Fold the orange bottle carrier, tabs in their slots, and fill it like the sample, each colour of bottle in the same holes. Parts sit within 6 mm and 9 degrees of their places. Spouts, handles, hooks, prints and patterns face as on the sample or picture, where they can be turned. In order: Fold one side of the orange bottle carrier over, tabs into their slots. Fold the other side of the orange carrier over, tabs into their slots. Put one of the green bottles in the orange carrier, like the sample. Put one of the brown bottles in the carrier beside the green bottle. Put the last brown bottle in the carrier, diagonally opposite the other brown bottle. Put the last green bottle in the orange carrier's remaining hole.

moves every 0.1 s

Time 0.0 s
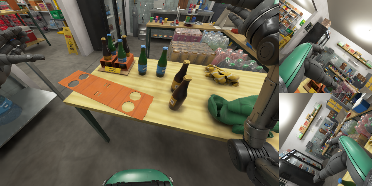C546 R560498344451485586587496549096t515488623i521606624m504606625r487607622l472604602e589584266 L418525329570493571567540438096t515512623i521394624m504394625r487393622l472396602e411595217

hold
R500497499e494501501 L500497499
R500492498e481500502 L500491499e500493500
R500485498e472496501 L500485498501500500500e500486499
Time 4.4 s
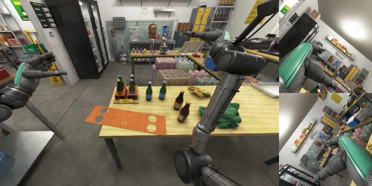C536 R559504362451485586587496549096t515488623i521606624m504606625r487607622l472604602e548592278 L417531346570493571567540437096t515512623i521394624m504394625r487393622l472396602e414599232

B499555469
B499554470
B500551471
B499548473
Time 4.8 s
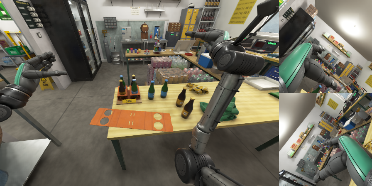C536 R559504362451485586587496549096t515488623i521606624m504606625r487607622l472604602e546592278 L418531346570493571567540437096t515512623i521394624m504394625r487393622l472396602e411599233

B499545475
B499541477
B500537479
B499532482
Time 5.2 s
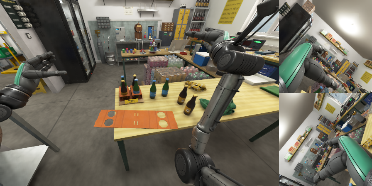C536 R559504362451485586587496549096t515488623i521606624m504606625r487607622l472604602e547592278 L418531346570493571567540437096t515512623i521394624m504394625r487393622l472396602e413599232

B499527485
B499521488
B500515491
B500509495
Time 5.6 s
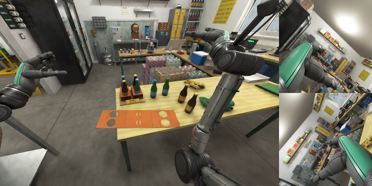C536 R559504362451485586587496549096t515488623i521606624m504606625r487607622l472604602e546592278 L418531346570493571567540437096t515512623i521394624m504394625r487393622l472396602e412599233

B500504498
hold
hold
hold
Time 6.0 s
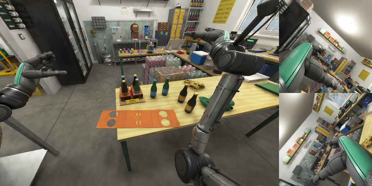C536 R559505362451485586587496549096t515488623i521606624m504606625r487607622l472604602e545592277 L417531346570493571567540437096t515512623i521394624m504394625r487393622l472396602e411599233

hold
hold
Lm500501500
Li498500500m500515500r500508501l500501501
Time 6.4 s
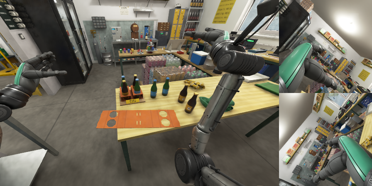C536 R559504362451485586587496549096t515488623i521606624m504606625r487607622l472604602e546592277 L417531346570493571567540437096t515512623i521394624m504395625r487393622l472396602e411599233

Li496500500m500547485r500538496l502520507
Li495500500m501554465r502562471l505552498
Lm502540454r502552451l507562471
Li498500500m502516466r503524452l505539452
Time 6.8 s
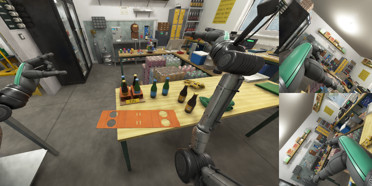C536 R559504362451485586587496549096t515488623i521606624m504606625r487607622l472604602e545592277 L417531346570493571567540437072t515512623i516396624m505454584r490459583l478459588e411599233

Ll502512465
Lm501501495l500499484
hold
Rm500499500 Lm500500499r500500499l500499497
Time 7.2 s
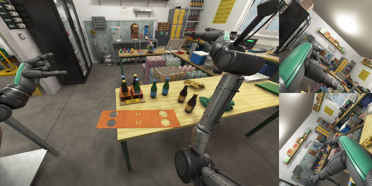C536 R559504362451485586587496549096t515488623i521606624m504606625r487607622l472604602e545592277 L417531346570493571567540437072t515512623i515394624m507456575r490460567l479461561e411599233

Ri498500500m500485500r500492501l500499501
Ri496500500m500453485r500462496l502480507
Ri495500500m501446465r502438471l505448498
Rm502460454r502448450l507438471
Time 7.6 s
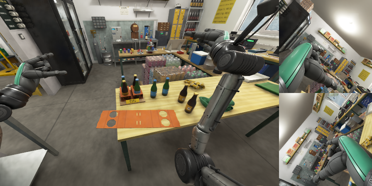C536 R559504362451485586587496549076t515488623i517605624m505553600r488551604l475563606e545592277 L417531346570493571567540437072t515512623i515394624m506456574r490460566l478461560e411599233

Ri498500500m502484466r503476452l505461452
Rl502488465
Rm501499495l500501484
Rr500500498
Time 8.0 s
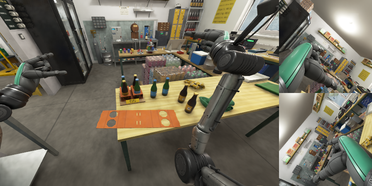C536 R559504362451485586587496549072t515488623i515605624m506544575r490540567l479539562e545592277 L417531346570493571567540437072t515512623i515394624m506456574r490460566l478461560e411599233

R500507499498499497500t500505501i500495501l500501497e513505496 L505506501498501502500t500495501i500505501
R499519497496496492500t500511502i500489502e535512487 L513517502495502506500t500489502i500510502
R499532495493494488500t500512501i500488501e557516477 L522527504493504509500t500488501
R498542494491492484500t500511499i500487495e568513469 L529534505491505512500t500495500i500506500
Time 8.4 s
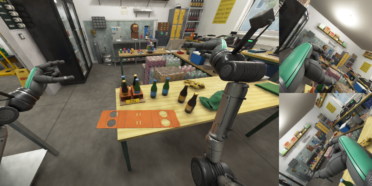C536 R558515361445499583583489555053t515500625i515593625m507544575r490540566l478539560e559596272 L424540348573505568560541432056t515501625i515404626m506456574r490460566l478461560e410598230

R497548494489490481500t500510494i500489490e559509465 L532540505489505514500t500497500i500504500
R496549494488490480500t500511487i501488483e544505466 L533541506488505514500t500497500i500504500
R495549494488490480500t501511484i501490487e535501469 L532542507488506514500t500492501i500506501m500500499r500500499l501500499
R495550494488490481500t501509488i501490493e531499471 L532542507488506514500t500499500i500502500m500501500r499500500
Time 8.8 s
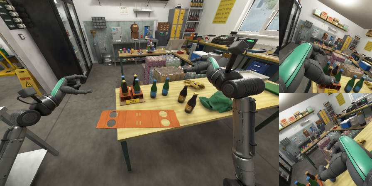C536 R556538358438530572569478569030t516514610i516576608m507544575r490540566l478539560e579599257 L439560350575532558545540420047t515496625i515410626m506456574r490460566l479461560e408597229

R495551495488490481500t501511494i501490499 L533542506488506515500t500497500i500504500r499500500
R495551495488490480500t500510498i500495500e520497479 L534542506488506515500t500489500i500511500m500500497r500500498l500500498
R495551495488490480500t500504499i500495500e516496483 L533542507488505514500t500499500i500501500m500499500r501500500l500501500
R494550495488490480500 L533542507488505514500t500504499i500495499r500500501l500500501
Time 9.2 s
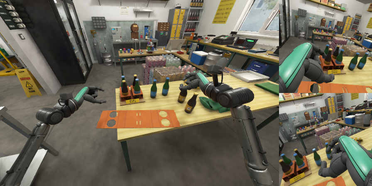C536 R554562355441559556551473582017t517524606i517568608m507544575r490540566l478539560e588598247 L453579352569557544530533411041t515492625i515415626m506456573r490460565l479461559e407597233

R494550495488490481500t500499500 L534542507488506514500m500500502l500500501
R494551495488490481500t500502500 L534542507489506514500
R494551495488491480500t500503500 L534542508489506515500
R494551495489491480500t500500499i500499500 L534542508488505515500
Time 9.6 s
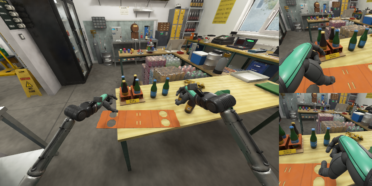C536 R552585352456583535531477592015t517525606i517567608m507544575r490540566l478539560e596594244 L468599354558577527516522404049t515497624i515410625m506456574r490460566l478461560e411598243

R493551495489490481500t501502499i501496499m500500498r500500498l501500498 L534543507488505514500
R493552495488490481500t501500500i500499500m500500499r500500499l501500499 L535543507488506514500
R493551495488491480500t500503500i500498499m500500499r500500499 L535543507489506514500
R493551496488491480500t500501500i500502500m500500501r500500501 L534542507490505513500
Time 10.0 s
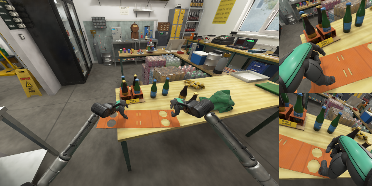C536 R549608349479597515512488599012t517527606i518564607m507544574r490540565l479539559e598591247 L482618356541591508504507400049t515497624i515410625m506456574r490460566l478461560e420598255

R492552495489491482500t500501500i500502500 L530540506492503510500
R492551495491492484500 L524537505496502506500
R493547495493494488500 L516533503
R496542496496497493500 L509527501500500500500
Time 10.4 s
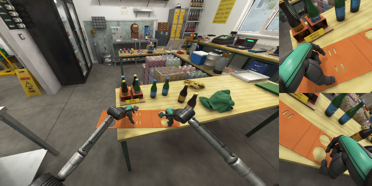C536 R547628347498600501501499600013t517527606i518566607m507544574r490540566l479539559e595593251 L491633358534594502501502400049t515497624i515410625m506456574r490460566l478461560e429599260

R497535496 L504519500
R498529497500499500500 L502508500500500500500
R499519499
R500508499
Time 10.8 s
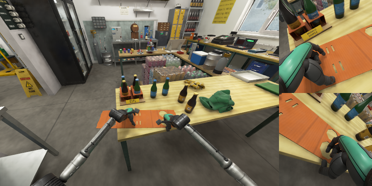C536 R547641346500600500499500600013t517527606i518566607m507544574r490540566l479539559e593595249 L492638358534594501501501400049t515497624i515410625m506456574r490460566l478461560e431600260

hold
R500499500
hold
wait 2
R500505501 L502506500
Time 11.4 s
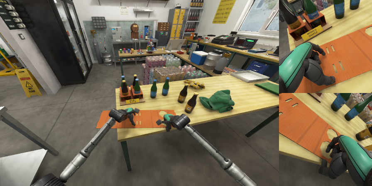C536 R547641346500600500499500600013t517527606i518566607m507544574r490540566l479539559e593595249 L492638358534594501501501400049t515497624i515410625m506456574r490460566l478461560e431600260

R500510503 L504511500
R500511502 L503513499
R501508501 L501511500
R500504500 L500508499
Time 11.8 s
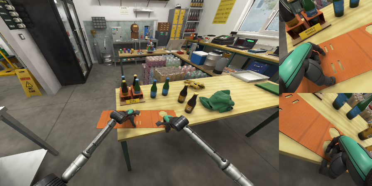C536 R547645347500600500499500600013t517527606i518566607m507544574r490540566l479539559e592595249 L493641358535594501501501400050t516498624i515410625m506456574r490460566l478461560e432600260

R500502500 Lt499499501
hold
hold
R501500501 Lt498499500
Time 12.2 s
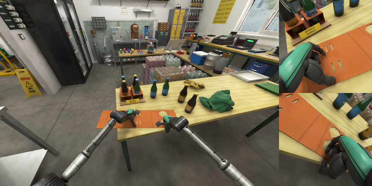C536 R547646347500600500499500600013t517527606i518566607m507544574r490540566l479539559e592595249 L493641358535594501501501400050t516498625i515410625m506456574r490460566l478461560e432600261

hold
R501500501
Lt497499500
R501500501
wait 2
R500500501
hold
R500501501 Lt497499500
hold
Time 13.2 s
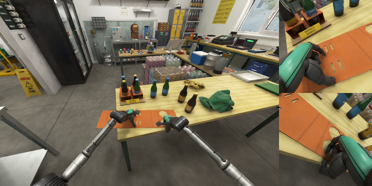C536 R547646347500600500499500600013t517527606i518566607m507544574r490540566l479539559e592595249 L493641358535594501501500400049t516498624i515410625m506456574r490460566l478461560e432600261

R500501500
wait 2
Lt496498500
Ri499500501
R500502501
Lt496498501
R500502500
Ri499501501
Ri499501501
hold
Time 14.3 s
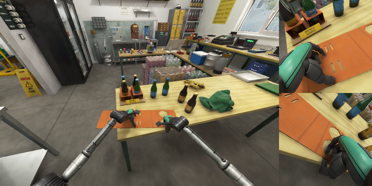C536 R547646347500600501499499600012t517527606i517566607m507544574r490540566l479539559e592595249 L493641358535594501501500400049t515497625i515410625m506456574r490460566l478461560e432600261

Rt500504501i500496501 Lt496499499
L500507499
R500503500t500504500i500495500
Ri500495500 L500506499
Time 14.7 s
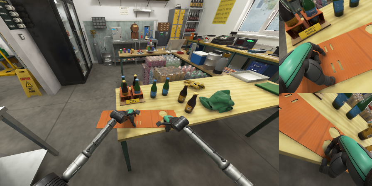C536 R547646347500600501499499600006t517531606i518562607m507544574r490540566l479539559e592595249 L493641358535594501501500400049t515498624i515410625m506456574r490460566l478461560e432600261

Rt500502500
Rt500502500i500496501 Lt497498500
Rt500503500i500496501
Rt500503500i500496501
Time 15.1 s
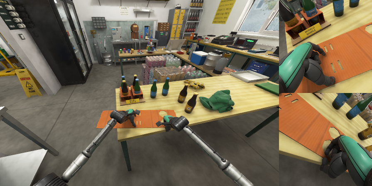C536 R547646348500600501499499600001t517534606i518557608m507544574r490540566l479539559e592595249 L493641358535594501501501400049t515497624i515410625m506456574r490460566l478461560e432600261

Rt500503500i500495500
Rt500499500i500499500
Rt501506496i501493496m500500498r500500499l500500499
Rt502513491i503487491m500500497r500500497l500500497 L500506499
Rt503519488i504482488m500500497
Rm500500497r500500497
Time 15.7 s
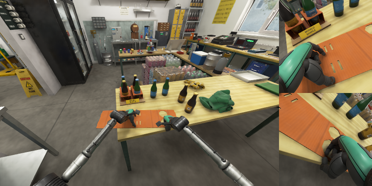C536 R547646348500600501499499600000t518535606i519556607m507544571r490540563l479539557e592595249 L493641358535594501501501400049t515497624i515410625m506456574r490460566l478461560e432600261

Rm500500497r500500497l501501498
R499502500t502519488i504482488m500500497r500500497l501501498 Lt498499500
R499500499m500500497r500500497l500501498
R498498499
